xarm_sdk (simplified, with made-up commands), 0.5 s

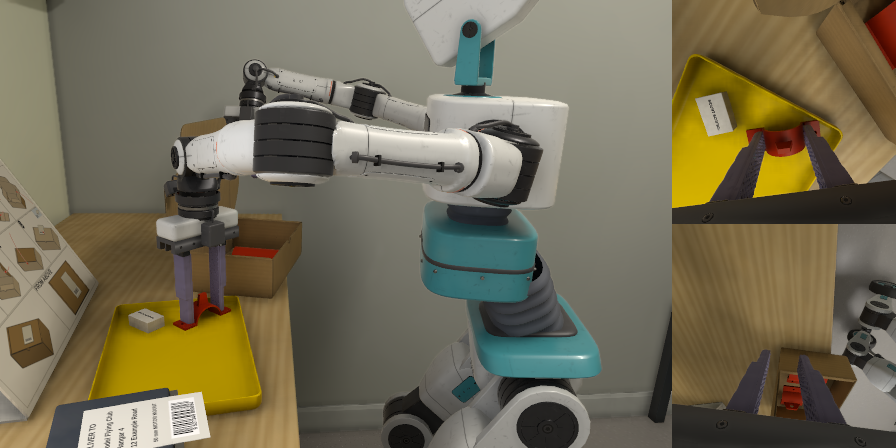R 578 -278 968, 0 37 -93, -100 0 1, 38. L 502 206 821, 0 0 -100, -49 -87 0, 52. Base. Camera 181 967 1201, 12 -96 -27, -99 -14 3
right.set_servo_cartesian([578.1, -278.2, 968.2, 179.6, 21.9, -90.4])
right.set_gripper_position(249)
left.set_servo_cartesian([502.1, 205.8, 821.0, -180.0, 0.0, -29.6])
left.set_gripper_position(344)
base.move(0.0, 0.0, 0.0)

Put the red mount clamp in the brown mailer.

right.set_servo_cartesian([578.4, -278.2, 968.2, 179.6, 21.9, -90.4])
left.set_servo_cartesian([497.7, 185.8, 895.8, -179.8, -0.1, -26.2])
left.set_gripper_position(311)
